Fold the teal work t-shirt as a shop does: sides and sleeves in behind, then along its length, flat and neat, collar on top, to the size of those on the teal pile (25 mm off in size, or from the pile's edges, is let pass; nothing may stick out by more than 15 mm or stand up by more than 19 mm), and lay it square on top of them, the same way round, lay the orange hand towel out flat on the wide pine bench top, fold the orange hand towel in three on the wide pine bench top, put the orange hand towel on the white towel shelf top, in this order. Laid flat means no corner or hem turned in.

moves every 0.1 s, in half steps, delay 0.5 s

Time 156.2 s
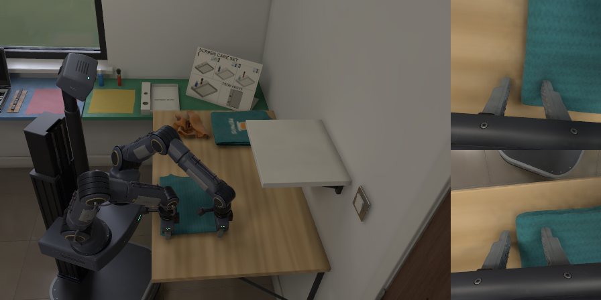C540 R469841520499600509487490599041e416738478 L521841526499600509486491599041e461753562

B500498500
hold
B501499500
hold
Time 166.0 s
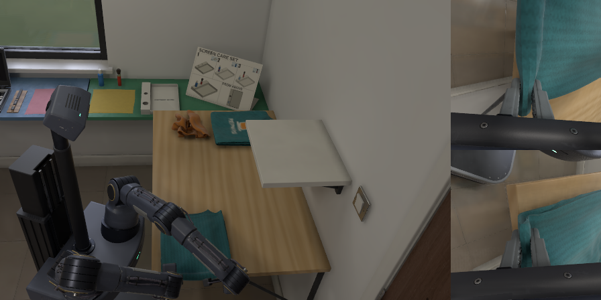C540 R476841469492578562489438577010e423747410 L528841476491578562489438577014e474783490

L500500500498500500500
hold
hold
L498500502
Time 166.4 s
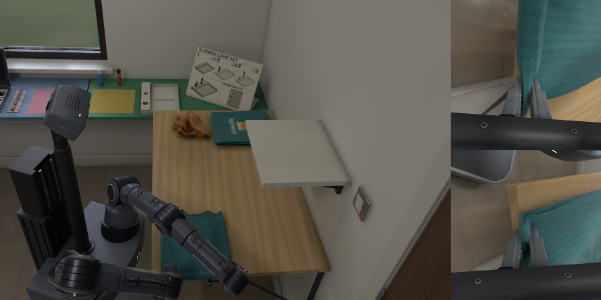C540 R476841469492578562489437577009e423747409 L527841476492578562488437577010e474784490

hold
hold
hold
R498494502498500500500 L499492504498500498500
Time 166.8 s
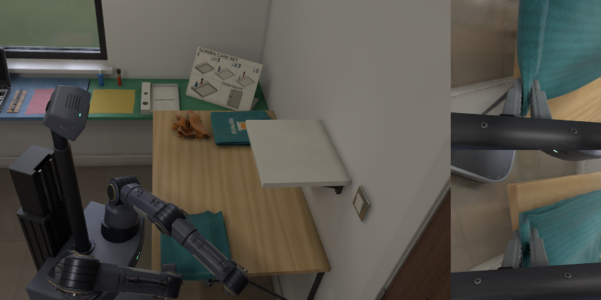C540 R476841469493578562489437577009e423747409 L528841476491578562488438577010e474784490

R497486505496500501500 L497484507496500499500
R497480509494500499500 L495478509494500499500
R496476511494500499500 L496474511494500499500
R496472513494500499500 L496470511494500499500
R496468515494500499500 L496466513494500499500
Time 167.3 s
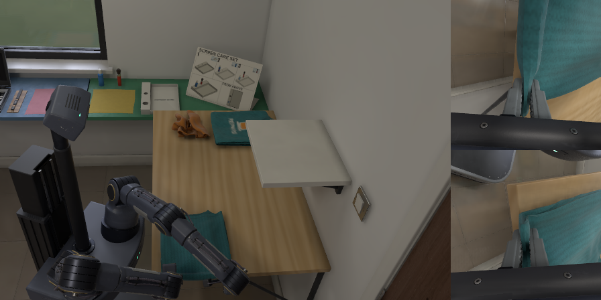C540 R476840469492578562489437577009e422746410 L527841476492578562488438577009e473783490

R496466515492500499500 L496464515492500499500
R496464515490500500500 L497464517490500500500
R495462519489500498500 L495462519488500498500
R495462521488500498500 L495460521488500498500
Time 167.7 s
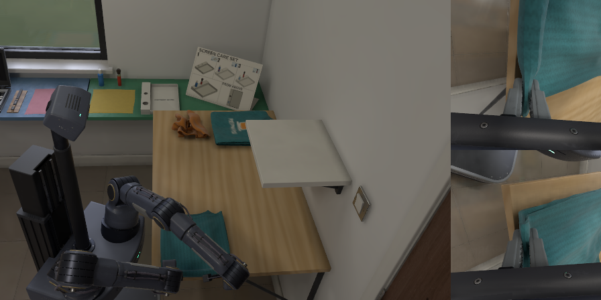C540 R475836471493581559489441580008e419743413 L527836477492581559488441580009e472776493

R496458523486500498500 L496458523486500498500
R496456525486500498500 L496458525486500498500
R494456527486500498500 L494456527485500496500
R496456527486500498500 L494454527485500496500
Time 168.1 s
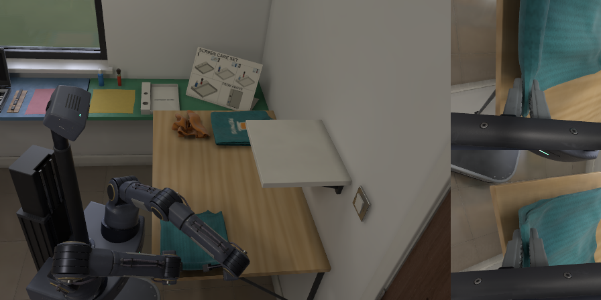C540 R475829474493584553489446584008e415740417 L527828480493584553488446584009e469766498

R496458527486500498500 L494456527486500498500
R496458527484500499500 L494456527486500498500
R494458527483500497500 L494458525484500499500
R494460525483500497500 L494460525483500497500
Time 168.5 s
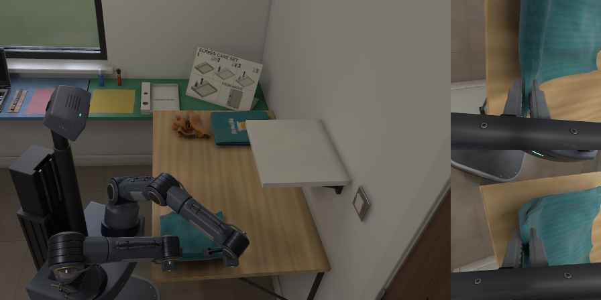C540 R474819479495590544488456589008e412737422 L526819485494590544487456589009e465755506

R494462525484500499500 L496462525483500497500
R496466525484500499500 L496464523484500499500
R496466525486500498500 L496464525486500498500
R496468523486500498500 L494466523486500498500
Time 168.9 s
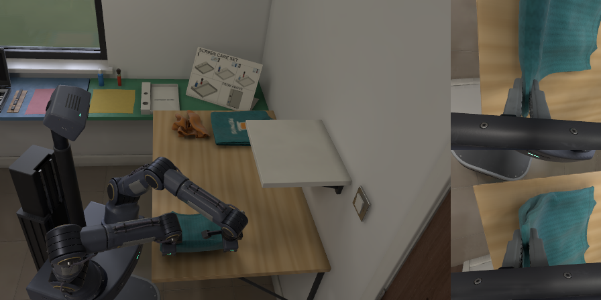C540 R473810484496594533488467593008e411735425 L525810491496594533486466593008e462747516

R495470521486500498500 L493470521486500498500
R495472521488500498500 L495472521488500498500
R495474519489500498500 L495474519489500498500
R495478517489500498500 L496478515489500498500
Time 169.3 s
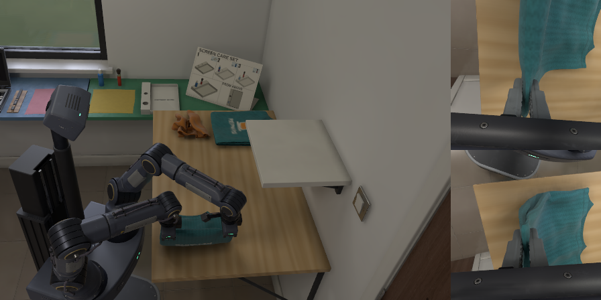C540 R473802490498598521487479597008e413734429 L524802496497598521486479597008e458741526

R496488511 L497486509
R499496504 L497494505
hold
hold
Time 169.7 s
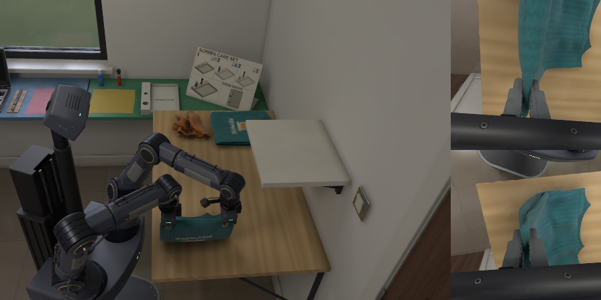C540 R472796494499599511487489599008e416734434 L523796501499599511486489598008e455737533

hold
hold
R498498498
R498496498 L498496500
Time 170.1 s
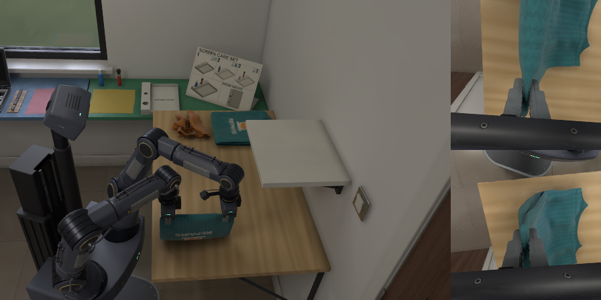C540 R472794496500600508487492599008e417734435 L523793503500600508486492599008e454736536

R498492500e504496497 L498492500e499494494
R498490500e504492499 L498490500e499492494
R498492500e502490500 L498490498e499490496
R498492500e502492500 L498492500e502492498
R498490500e502492500 L498490500e502492500
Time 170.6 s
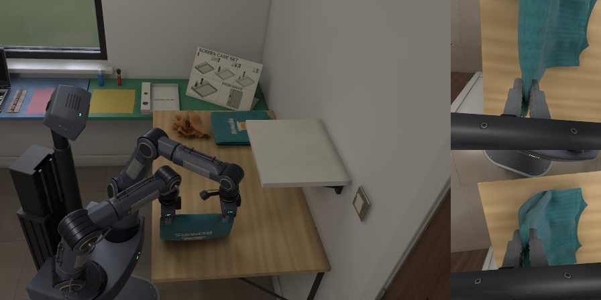C540 R472794496500600508487492599008e417734435 L523793503500600508485492599008e454736536

R498490500e500492500 L498490500e502494500
R496492501e500494502 L498490500e502494500
R498494500e502496500 L498492500e502496500
R498496500e502496500 Le502496500
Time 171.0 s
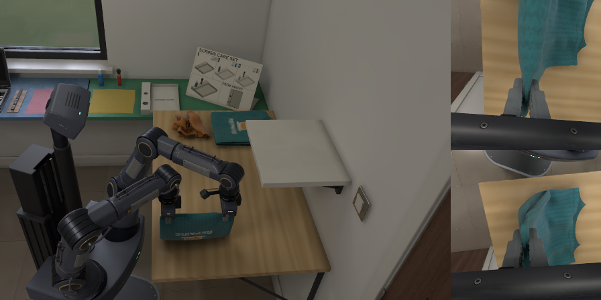C540 R472792496500600508487492599008e418733435 L523792502500600508485492599008e454735535

hold
hold
hold
hold
